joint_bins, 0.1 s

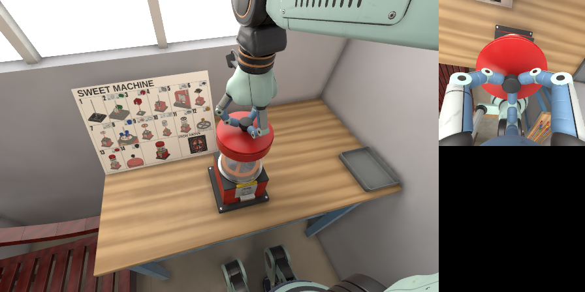R joints -8 -12 105 -2 75 121, 346 42 295, 0 0 -100, -38 -93 0, 26, tips 0 -22 132, 18 9 132, -17 11 132. Torso joints 117. Base. Camera 63 189 619, 59 -17 -79, -28 -96 0

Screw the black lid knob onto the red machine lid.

129 128 128 129 128 169 19 128 127 129 131 130 130 125 130 130 128 128 128 128
